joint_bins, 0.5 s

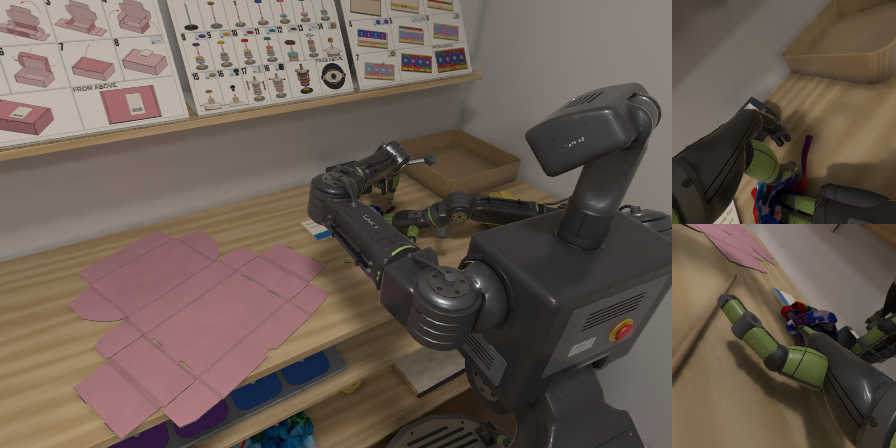R joints 56 35 -71 101 46 -43 18, 529 -25 719, 21 16 -96, 64 72 26, 95, tips 120 35 37, 26 140 101, 4 150 105, -17 139 103, -24 37 55. L joints 93 10 -97 70 64 -52 55, 632 -49 826, 7 -10 -99, -95 30 -10, 31, tips 15 -24 125, 24 -69 125, 6 -69 126, -10 -40 66, -21 -39 60. Torso joints 262. Base. Camera -291 546 1466, 75 -34 -57, -40 -91 2

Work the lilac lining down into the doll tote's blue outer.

128 128 128 128 128 128 128 253 128 128 128 128 128 128 128 128 128 128 128 128 128 128 128 125 92 122 88 121 85 175 81 128 128 128 128 128 128 128 128 128 128 128 128 128 128 128 129 128 128 128
